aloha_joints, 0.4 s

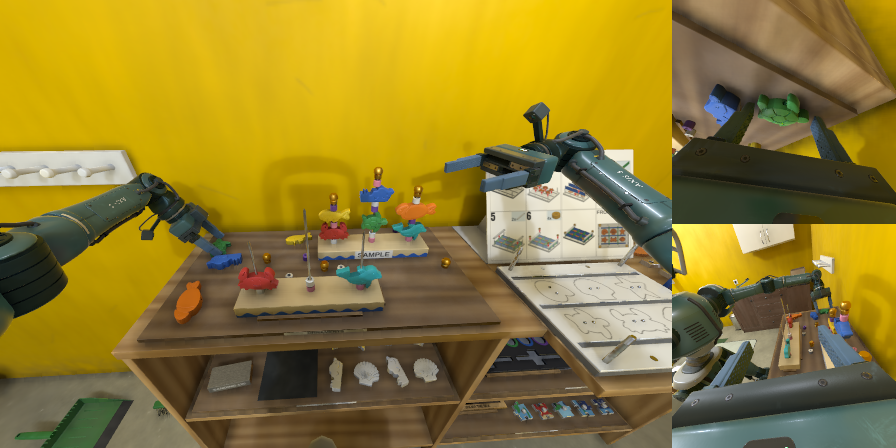R joints 81 52 -56 58 -26 99 -72, 510 -271 272, -14 98 -15, 99 14 0, 91. L joints 89 31 -95 27 -55 80 100, 657 307 31, 15 -49 -86, 96 30 0, 79. Torso joints 277. Base. Camera 119 -5 409, 86 -4 -52, -5 -100 0
[1.552, 0.534, -1.656, 0.474, -0.968, 1.397, 1.746, 0.72, 1.408, 0.904, -0.971, 1.020, -0.457, 1.732, -1.253, 0.83, 0.277, 0.000, 0.000, 0.000]

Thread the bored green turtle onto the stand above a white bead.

[1.551, 0.534, -1.656, 0.474, -0.968, 1.396, 1.746, 0.69, 1.408, 0.904, -0.971, 1.020, -0.457, 1.732, -1.253, 0.83, 0.277, 0.000, 0.000, 0.000]
